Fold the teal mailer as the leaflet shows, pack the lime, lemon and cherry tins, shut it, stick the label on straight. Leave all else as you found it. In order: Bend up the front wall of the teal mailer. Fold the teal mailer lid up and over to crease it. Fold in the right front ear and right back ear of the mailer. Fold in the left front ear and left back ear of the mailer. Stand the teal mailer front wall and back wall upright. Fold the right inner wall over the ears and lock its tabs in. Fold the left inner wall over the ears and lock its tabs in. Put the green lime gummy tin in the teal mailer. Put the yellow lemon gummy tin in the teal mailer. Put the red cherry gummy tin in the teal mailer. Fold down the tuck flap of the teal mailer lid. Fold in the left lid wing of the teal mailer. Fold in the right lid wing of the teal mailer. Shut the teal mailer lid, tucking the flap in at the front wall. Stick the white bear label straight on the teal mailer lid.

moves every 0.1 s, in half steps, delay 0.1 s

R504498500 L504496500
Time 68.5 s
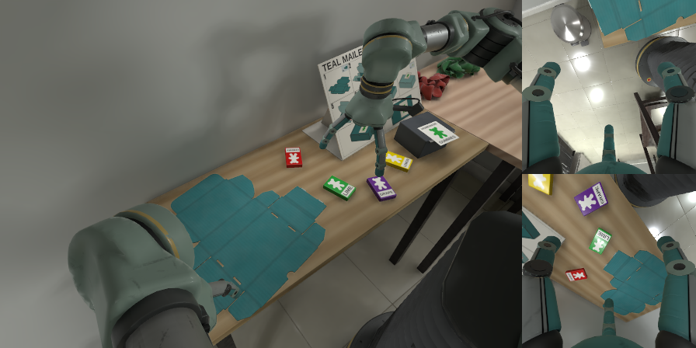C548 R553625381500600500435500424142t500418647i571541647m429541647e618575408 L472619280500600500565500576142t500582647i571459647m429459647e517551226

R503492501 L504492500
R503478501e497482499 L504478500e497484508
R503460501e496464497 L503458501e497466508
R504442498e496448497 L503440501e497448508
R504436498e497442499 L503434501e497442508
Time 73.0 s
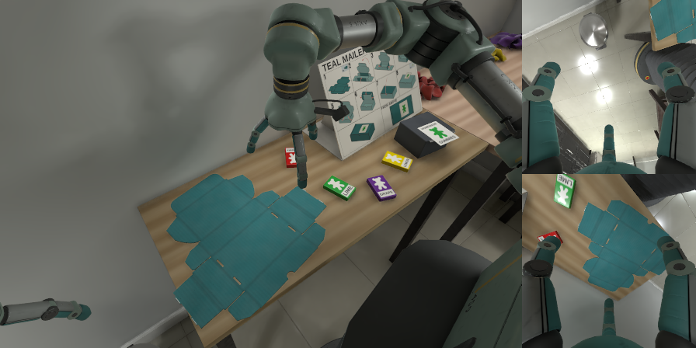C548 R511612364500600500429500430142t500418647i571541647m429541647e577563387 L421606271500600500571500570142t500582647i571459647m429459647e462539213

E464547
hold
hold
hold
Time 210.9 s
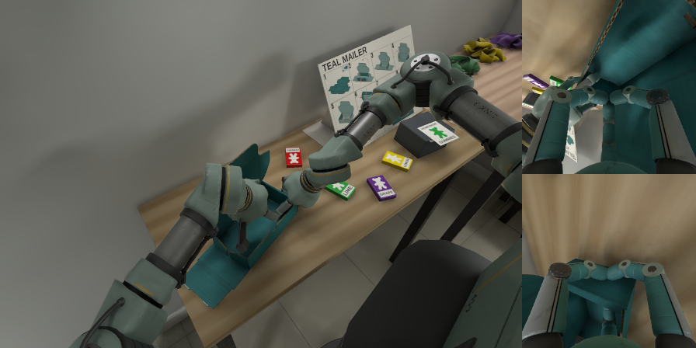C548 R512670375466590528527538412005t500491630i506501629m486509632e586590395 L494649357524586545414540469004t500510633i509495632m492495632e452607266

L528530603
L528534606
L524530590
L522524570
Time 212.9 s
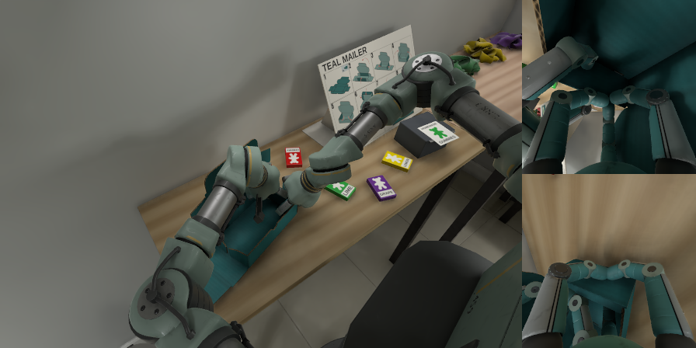C548 R512670376466590528527538412005t500491630i506500630m486509632e586591395 L502660381524585546414541469003t500510633i506495630m492495631e465612287

Li509501507m498501504
Li510501507
Li510501508m497500504
Ri482492482m521488481 Li511501508
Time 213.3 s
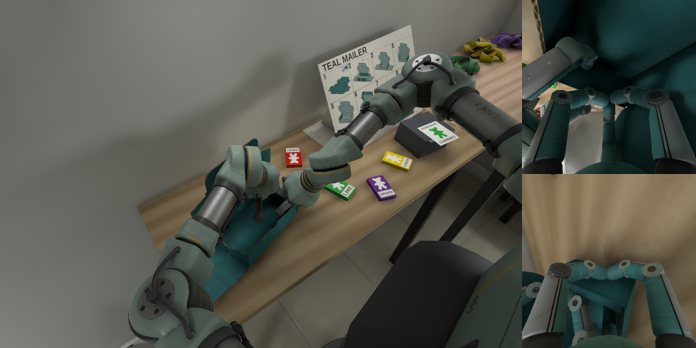C548 R512670376466590528527538412005t500491630i506500630m485509632e586591395 L502660381524585546414541469002t500510633i506494631m492496632e465612287

Lm496499504
Rt500513489i482493482 Li512502508
Li513502508
Rt500510491i486496485m518489484 Lm496499505
Rt500499498i498503495m509494493 L502524496i513501508m495499505
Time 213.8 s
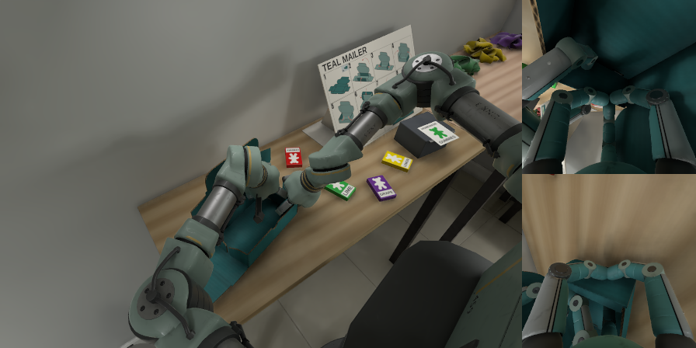C548 R512670376466590528527538411005t500491630i506501630m486509632e586591395 L501660381524585546414541469002t500510633i507495631m492496632e465612287

Rt500487502i511511502m498501500 Li514501508
Rt500484503i515513504m495503501 L502526496i514501508
Rt500486503i514512505m493504502 Li500499500m495499504
Rt500492502m495503502 L503504497i492499495
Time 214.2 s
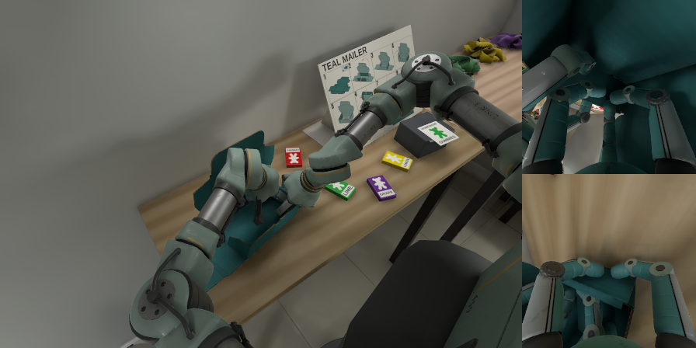C548 R512670376466590528527538411020t500480631i514508631m484509632e586591395 L501663380524586545414540468011t500510633i518496639m489496635e466614287

Ri503501500m497502501 L504502496i491499494m499498500
Rt500493501i496497498m503499498 L503506497i494500496m500498500
Rt500503497i486491491m515492491 L503506497m502498499
Rt500512493i480488485m522488484 Lm502498499
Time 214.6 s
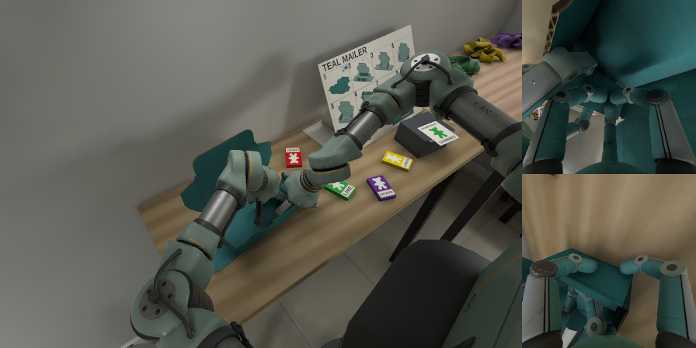C548 R512670376466590528527538411036t500471633i521513632m478512633e586590395 L501663380524586545414540469008t500510633i510495633m487495635e466614286

Rt500516492i482489486m521488484 Lm503499499
Rt500511495i488494492m515491488 Lm503499499
Rt500503499i495500499m509495493 Lm503499499
Rt500497502i501505503m505497497
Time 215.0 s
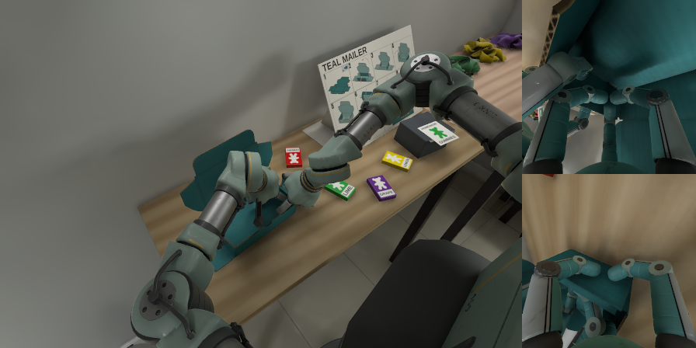C548 R512670376467590528527538411014t500479629i509501624m487508629e586591395 L501664380524586546414540469006t500510633i509495633m489495634e466614286

Rt500494503i504507505m502499499 Lm503498499
Rt500492504i506508506m500501500 L503496497
Rt500493503i506506504m499501500 L503484497
Rt500495502m498501501 L503472497
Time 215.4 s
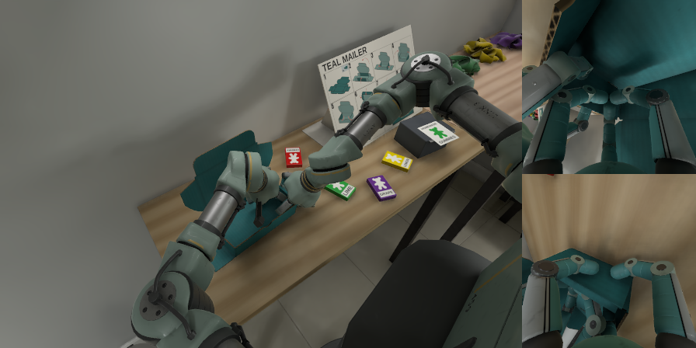C548 R512670376466590528527538411021t500474632i513506629m486508630e586591395 L501664380524586546414540469005t500510633i509495633m490495633e466614286

R501498499t500502499i497499498m504497497 L503460497m502499499
Rt500511495i488493492m513493491 L503460506500508500500m500501500
Rt500514493i485492489m516491488 L502468517500520500500m499501500
Rt500507497i491496494m510495493 L503478530500530500500m499501500
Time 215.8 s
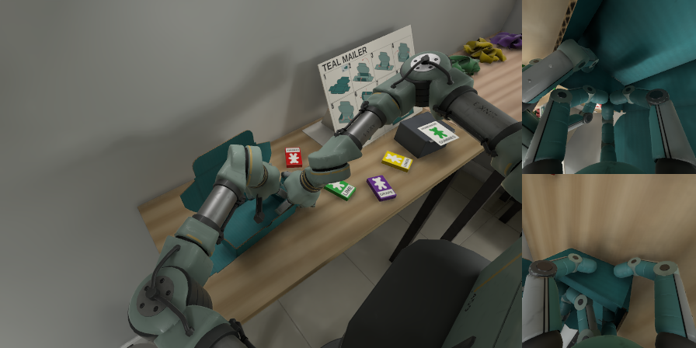C548 R512670376466590528527538412025t500472633i515508629m485508630e586590395 L502660380524586545414540469004t500510633i509495633m493493632e465612287

Rt500504498i491498498m511495496 L503484538500538500500
Rt500500501i494501500m508498499 L506490533500532500500
Rt500498501i496503501m505499500 L504494521
Rt500496501i497503500m504500499
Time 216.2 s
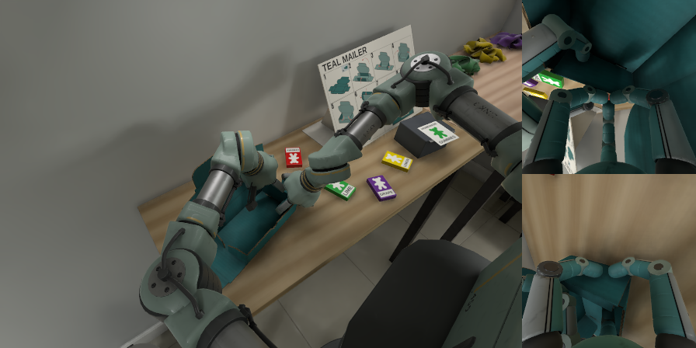C548 R512670376466590528527538412012t500481630i511502629m488505630e586590395 L502657386531586540410540484004t500510633i509495633m492494632e470608293

Rt500496501i498504500m502500499
Rt500497501i500504501m501501500
Rt500500502i508508503m492506502
Rt500500502i510510503m490507502
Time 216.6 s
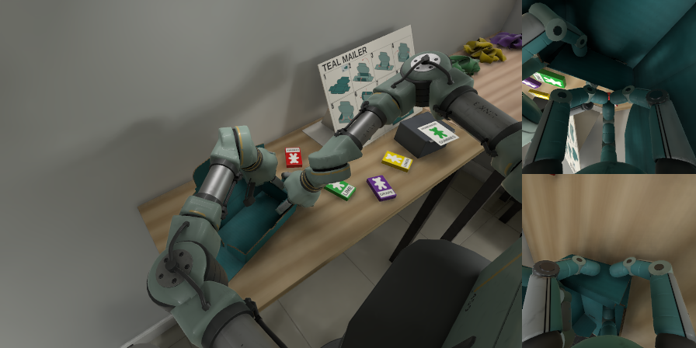C548 R512670376466590528527538412017t500477631i512503630m488506631e586590395 L503657387533586539409540488004t500510632i509495633m492494632e471608294

Ri509510502m491506501
Ri504505500m494504500
Ri500499500 L502496496
Ri498498500m499501500
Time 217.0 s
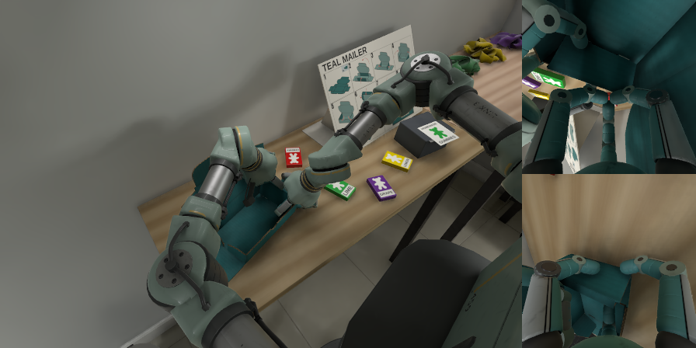C548 R512670376466590528527538412034t500477633i522514633m477513633e586590395 L502657387533586539409540487004t500510632i509495633m492494632e471608294

Ri498498500m501500500
Rm503499500
R500498494m503498500
R499498493m504498500 L501498499
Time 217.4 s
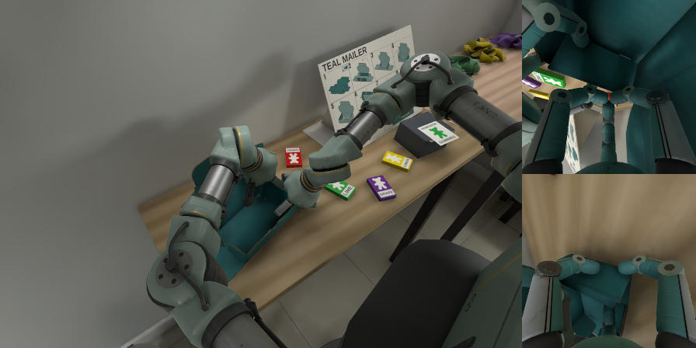C548 R512670376466590528527538412033t500477633i520512633m476514633e586590395 L503657387533586539409540487004t500510632i509495633m492494632e471608294

hold
Rm504498499
Rm504498499
hold
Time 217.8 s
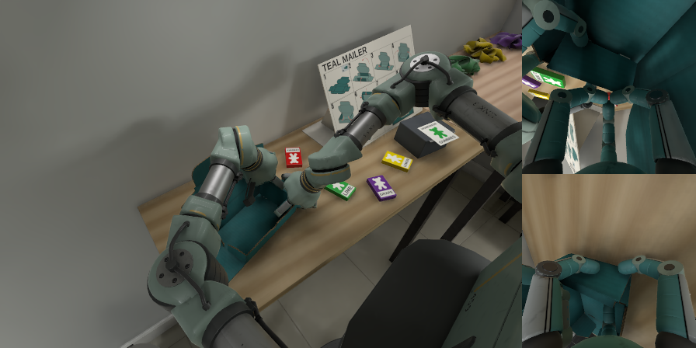C548 R512670376466590528527538412031t500477633i520511633m478512633e586591395 L503657387533586539409540487004t500510632i509495633m492494632e471608295

Rt500501499m504498498
Rm504498498
hold
Rm504498498
Rt500502500m505498498 Lt500501500
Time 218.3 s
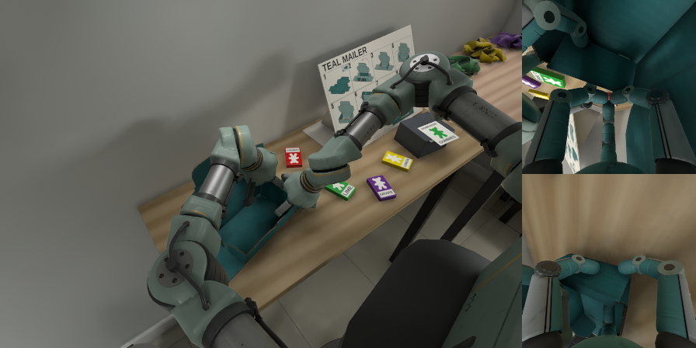C548 R512670375466590528527538412031t500476633i520511633m479512633e586591395 L503657387533586539409540487004t500510632i509495633m492494632e471608295

Rt500502499
R499496496m505498497
Rt500502499
Lt500500501
Ri499500499
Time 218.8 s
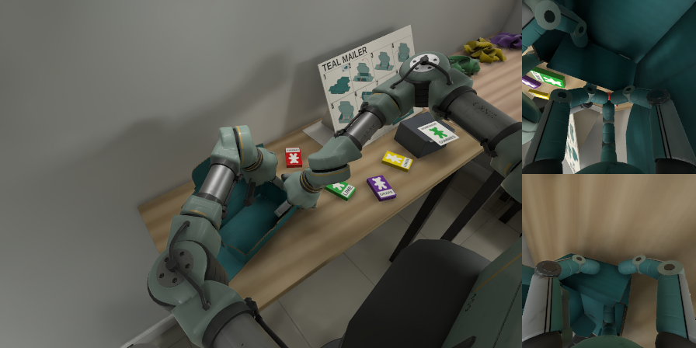C548 R512670375466590528527538411030t500477633i520511633m480512633e586591395 L503657387533586539409540487005t500510632i509495633m492494632e471608295

Rm504497497
L502498496
Ri499500500m505497497
hold
Rt500502499 L500498494
L497496491
L497498491t500501501
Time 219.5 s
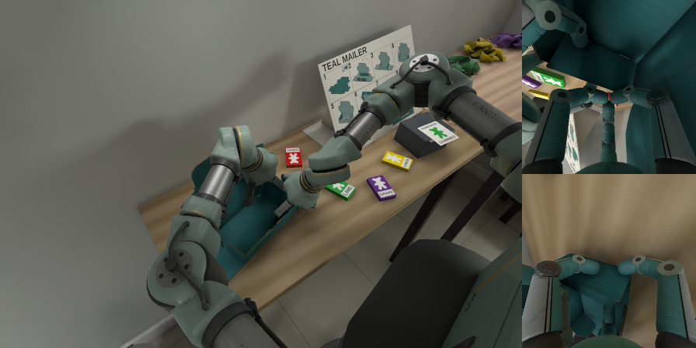C548 R512670375466590528527538411030t500477633i520511632m480512633e586591395 L503657387533586539409540488004t500510633i509495633m492494632e471608294

L496502493
Rt500503499 L497508494
L499512496
L499512496
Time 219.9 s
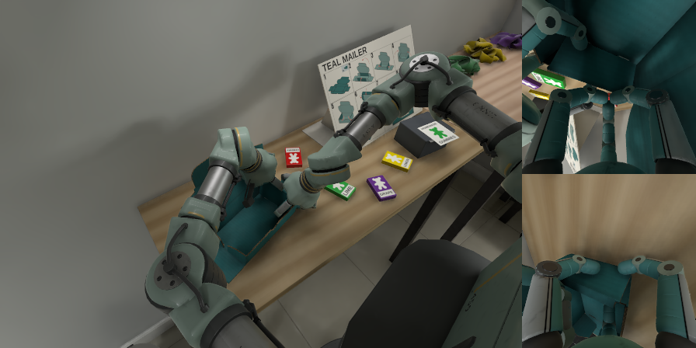C548 R512670375466590528527538412030t500477633i520511633m480512633e585591395 L502657386533586539409540488004t500509632i509495633m492494632e471608294

Rt500502499 L502510496500502500500
Rm505496497 L502508496
Lt500504504
Lt500505504
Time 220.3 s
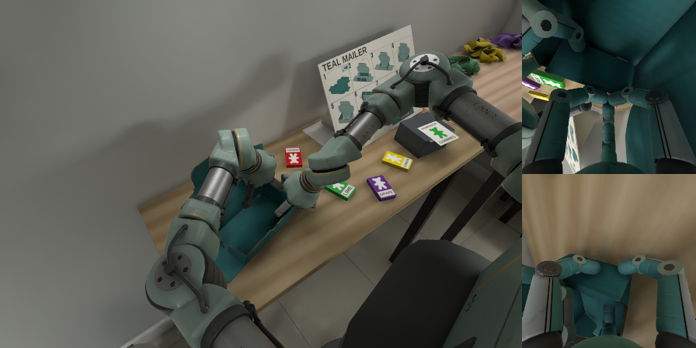C548 R512670375466590528527538412029t500477633i520511633m480512633e585591395 L502658386533586539409540488003t500508630i509495633m492494632e471608294

Lt500505505
Rm504497497 Lt500506505
hold
Rt500503499m503497498 L502506496t500507506
Rt500506499m501499499 L502500496
R503498500t500505500i500501500m501500500 L502492496t500508506
R506498503t500505499i500501500m501500500 L502486496t500508506
R507500504t500505499i501500500m500499500 L500482497t500508506
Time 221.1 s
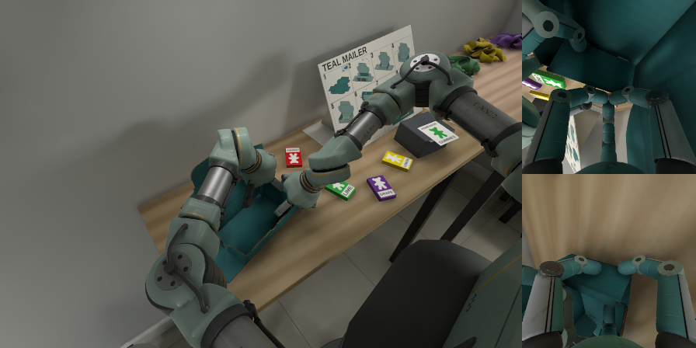C548 R512670375466590528527538412029t500480634i520512633m480512633e586591395 L502657386533586538409540488004t500510632i509495633m492494632e471608294

Rt500505499i500499500 L500484497
L500488497t500503502
Rt500504499m501500499 Lt500500499
R501498499t500504499 Lt500496497
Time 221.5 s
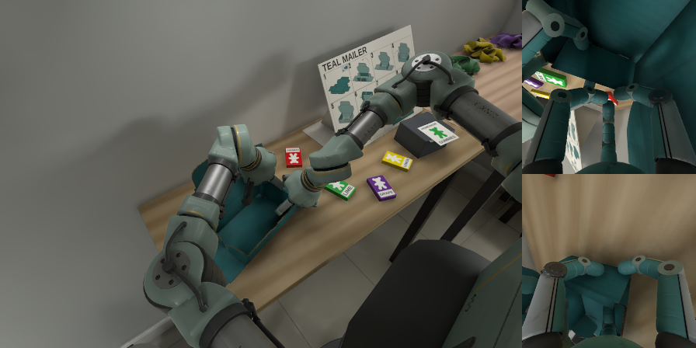C548 R512670376466590528527538412027t500484633i520511633m478512633e587591395 L502655386533586538409540488008t500516637i509495633m492494632e470607294

Lt500495496
Rt500504500m501500500 Lt500495497
hold
Rt500504499
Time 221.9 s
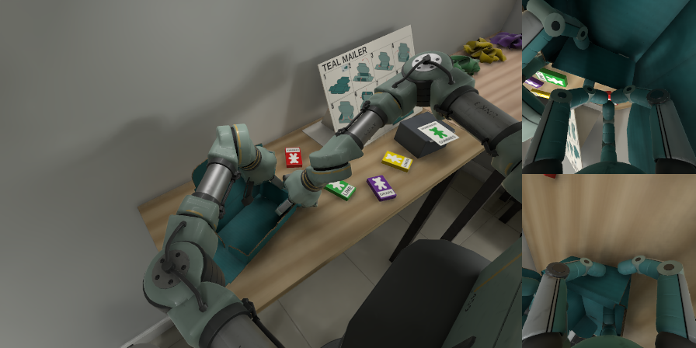C548 R512670376466590528527538412026t500486634i520511632m477513633e587591395 L502655386533586538409540488005t500510633i509495633m492494632e470607294

Rt500505499
Rt500505499
Rt500505499
Rt500506498m501499499
Rt500506498
Rt500502497i498499499m503498498
Rt500510492i487493492m515491492
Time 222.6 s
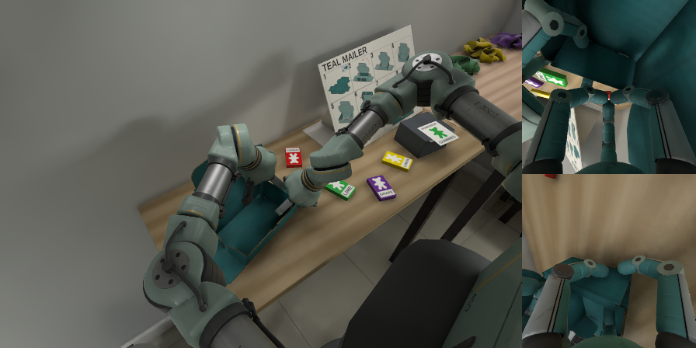C548 R513670376466590528527538412024t500491634i520511632m476515633e587590395 L502655386533586538409540488004t500510633i509495633m492494632e470607294

Rt500517485i478488483m524486483
R500496497t500520482i477487480m528483477
R502496496t500517484i486492489 L499496496
Rt500519484i486491489m526482477
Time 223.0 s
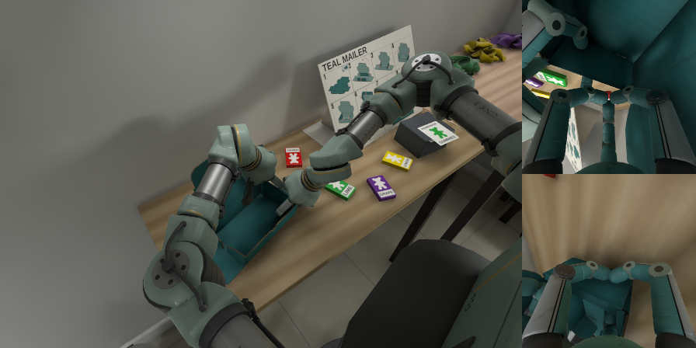C548 R512670376466590528527538411010t500494631i507505625m480514632e587591395 L502655386533586538409540488004t500510633i509495633m492494632e470607294

Lt500501500
hold
Ri486491487
hold
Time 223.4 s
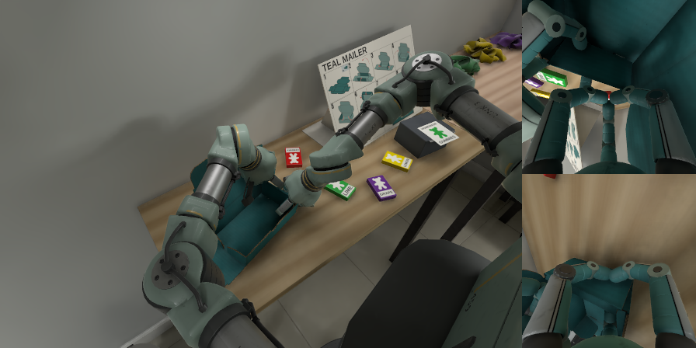C548 R512670376466590528527538411009t500495631i507505626m481514632e587590395 L502655386533586539409540488004t500510633i509495633m492494632e470607294

hold
L492496477500490500500
L483494456500482500500t500501500
L474492434500476500500
L470488421500478503500
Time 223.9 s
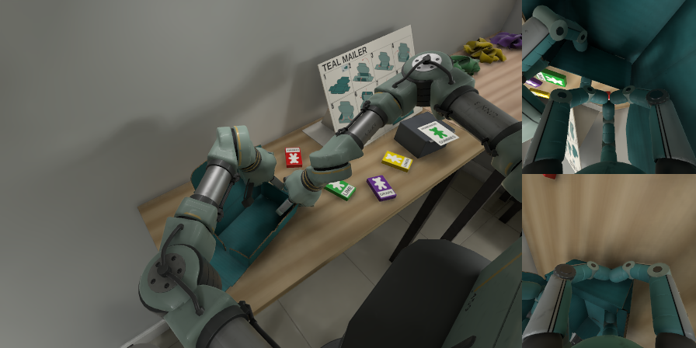C548 R513670376466590528527538411009t500495631i507505626m482515632e587591395 L501655384531586540410540485004t500510633i509495633m492494632e468607291

L465484404500498508500
L458478391498520516500t500499500
L450474377495542521500
L447470368494556525500
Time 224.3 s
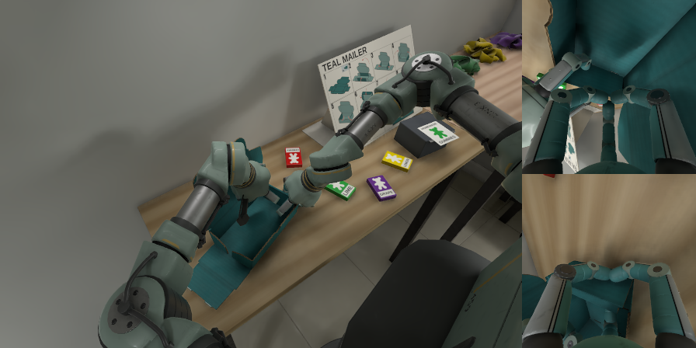C548 R513670376466590528527538412009t500495631i507505627m482515632e587591395 L495653371526587541409537480005t500511633i509495633m492494632e459606280

L445468365495560527500
L440468367499558523500
L432470372510544510500
L420474380521530494500
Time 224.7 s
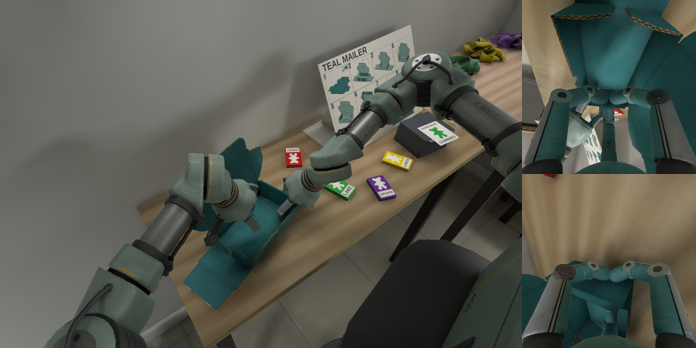C548 R512670376466590528527538412009t500495631i507505627m482515632e587591395 L487649351525591532403523508004t500510633i509495633m492494632e450598265

L413492396535516478500
L412514415542508466500
L426548454544502465500
L445572488539500469500
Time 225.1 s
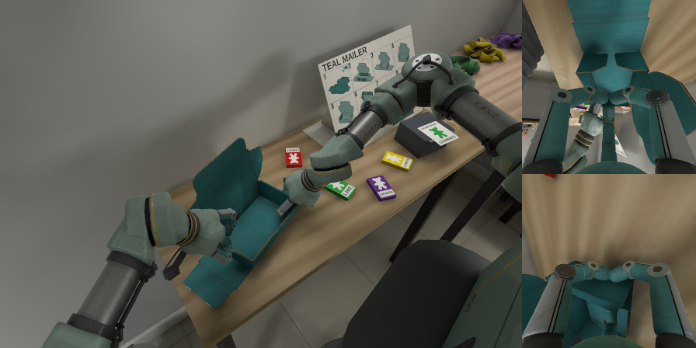C548 R512670376466590528527538412009t500495631i507505627m482515632e587591395 L476646336533586539406526523004t500510633i509495633m492494632e444602240

L470564506527498480500
L487540510
hold
L501502501501500499500
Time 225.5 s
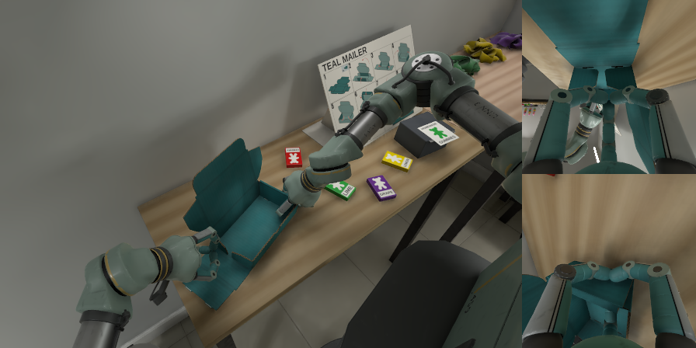C548 R512670376466590528527538412009t500495631i507505627m482515632e587591395 L467656334546570554411536529004t500510633i509495633m492494632e446615231

hold
hold
hold
Lt500501501m499500501
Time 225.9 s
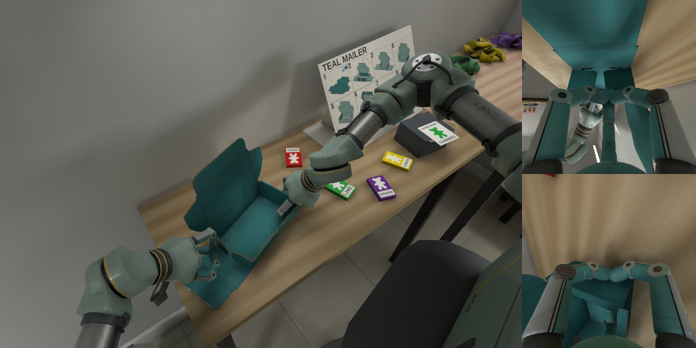C548 R512670376466590528527538412009t500495631i507505627m482515632e587591395 L467657334547569555412536530004t500510633i509495633m492494632e446615231

Lt500513508i511493508m488494509
Lt500546514i539477516m460478516
Lt500574505i560465509m440465509
Lt500575490i570460489m433461491
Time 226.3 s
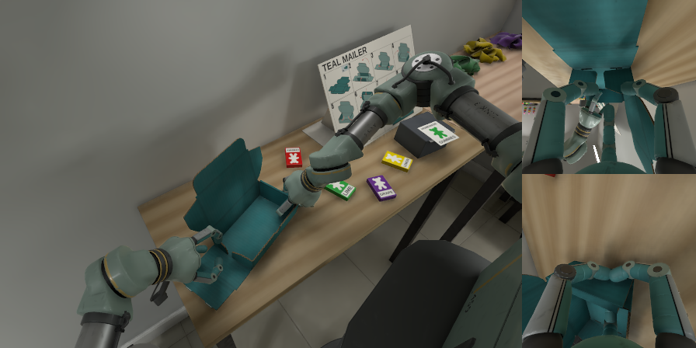C548 R512670376466590528527538412009t500495631i507505627m482515632e587591395 L467657334547569555412536530038t500528643i522487643m477487643e446615231

Lt500550482i549472482m449470480
Rm524480477 Li528484482
Lt500510492
Lt500505496m496498496
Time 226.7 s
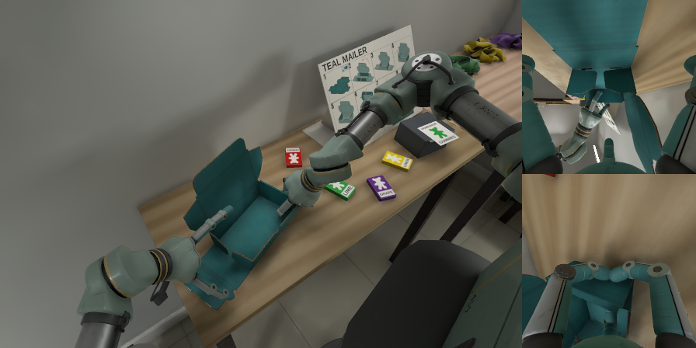C548 R512670376466590528527538412009t500495631i507505627m482515632e587591395 L467657334547569555412536530142t500605630i592447631m407446631e446615231

Rt500514488i489493490m520485484 L508498500501498499500
Rt500505496i496497497m507494496 L538508514507492496500
Rt500499500i501500500m499500500 L567518527512484492500
Rt500498500i501501500m499501500 L573516533517484486500
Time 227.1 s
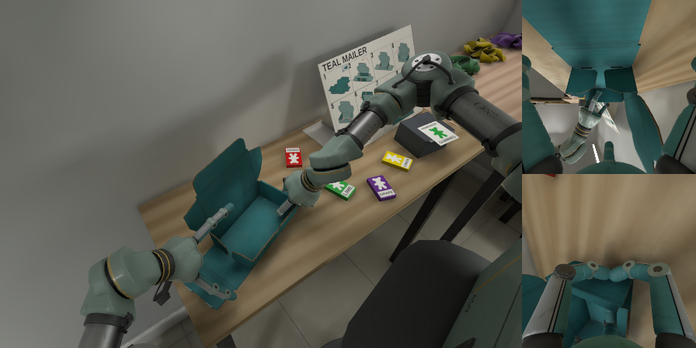C548 R512670376466590528527538412010t500494632i508505627m481515633e587591395 L469657335546568557411537528142t500609627i593447631m405445629e446616231

Rt500497499i502502500m498502500 L558504533522490485500
Rt500496499i503503500m498502499 L540494534517496486500
Rt500485500i509506503m494502499 L530492535
Rt500488501i511506505m494500500 L530492538
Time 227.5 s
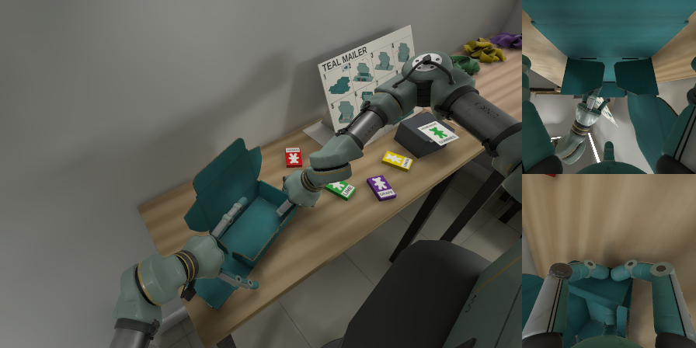C548 R512670376466590528527538412018t500490632i511507627m477517632e587591395 L478658340548559565413541527142t500609627i593447631m405445629e449623231

Rm494499500 L529492536
Ri503501502 L518494519
Ri499499501m498499500 L504498499
Rm500499500
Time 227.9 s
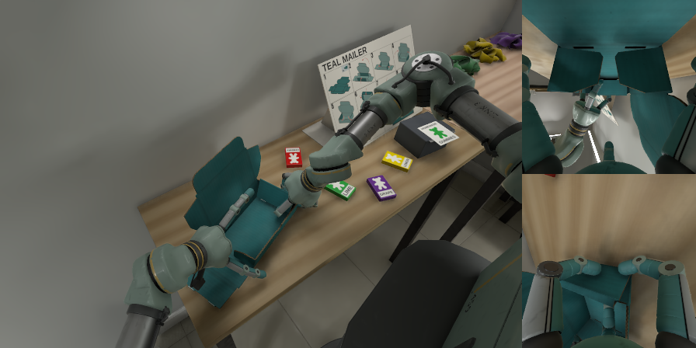C548 R512670376466590528527538412036t500479633i520511632m470516632e587591395 L482658346548558566413541528142t500609627i593447631m405445629e449625236

L495498489
Rm501499500
Rm502499500
Ri499500500
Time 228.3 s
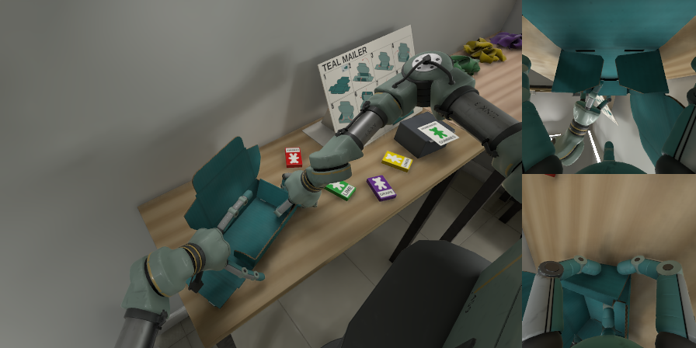C548 R512670376466590528527538412035t500479633i519510632m470516632e587591395 L481658344548557566413541528142t500609627i593447631m405445629e449625235

Rm503499500
hold
Ri498500500m503499500
R503498500m504499500 L503498500
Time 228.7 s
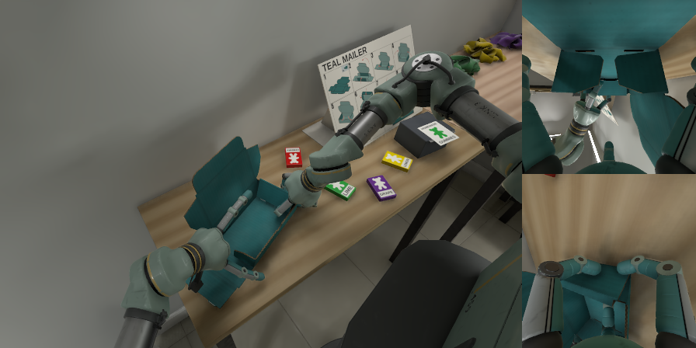C548 R512670376466590528527538412034t500479633i519510633m471515633e587591395 L481658344548557566413541528142t500609627i593447631m405445629e449625235

L504498502
hold
Rm503500499
hold
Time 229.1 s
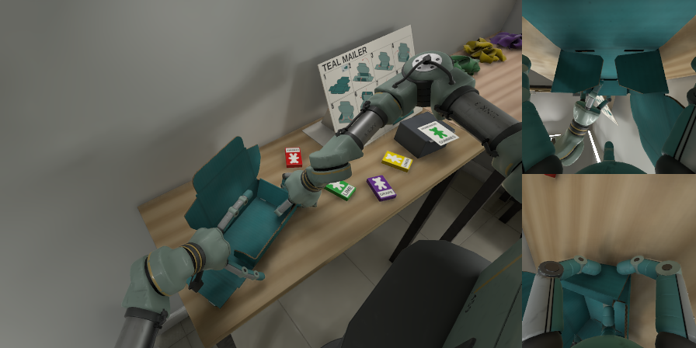C548 R512670376466590528527538412033t500479633i518510633m472515633e587591395 L481658344548557566413541528142t500609627i593447631m405445629e449625235

Rm504500499
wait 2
Rm503500498 Lt500499501i502499499m501501501
Lt500493507i496502504m507504506
Lt500484514i486508512m515509513
R503498500i498501499 Lt500478516i480512515m520512515
Lt500481512i482510512m518510512
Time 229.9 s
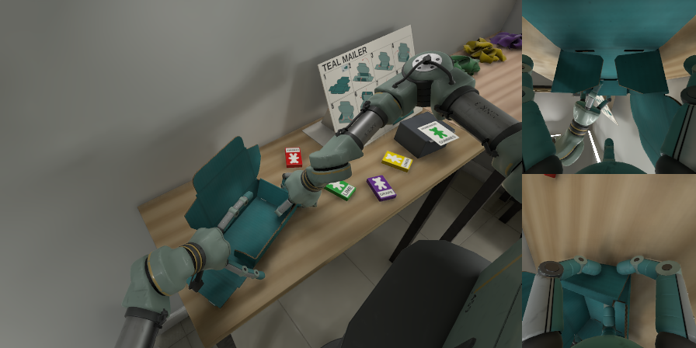C548 R512670376466590528527538412033t500479633i518510633m473516632e587591395 L481658344548557566413541528142t500601635i589449635m411449635e449625235

hold
hold
Lt500497501i497502501
Lt500497501i497502501
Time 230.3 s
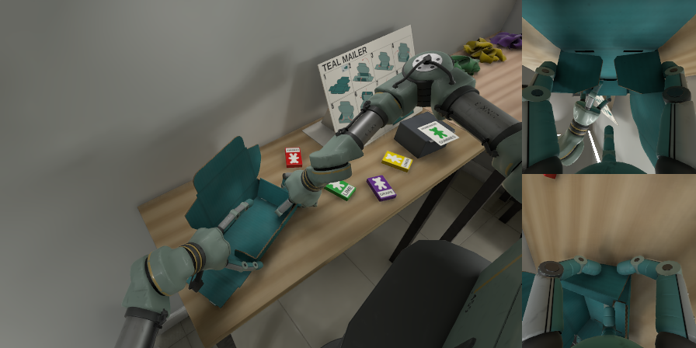C548 R513670376466590528527538412033t500479633i518510633m473516632e587591395 L481658344548558566413541528142t500584646i573457646m428458646e449625235

hold
Lt500496501i497503502
hold
Rm502499500 Li496504502
hold
R501498499500498500500 L503498500t500496502m502501501
R499498501500492500500m501499500 L506498503501498501500t500491503i491506504m508505503
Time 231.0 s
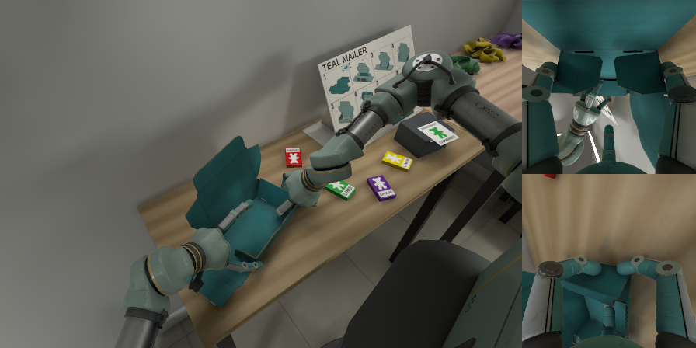C548 R513670376466590528527538412033t500479633i518510633m474516632e587591395 L481658344548558566413541528142t500583646i572458646m429459646e449625235

R496496501500488500500i497501500 L507498504501496501500t500487504i485510506m514508505
R494496503500484500500 L510498507t500485504i482512506m515509504
R494494503500484500500t500499500m502499500 L510496507501496499500t500489503i483511505m511507503
Rt500502498i494498497m505497498 L510496507501496499500t500489502m507504501
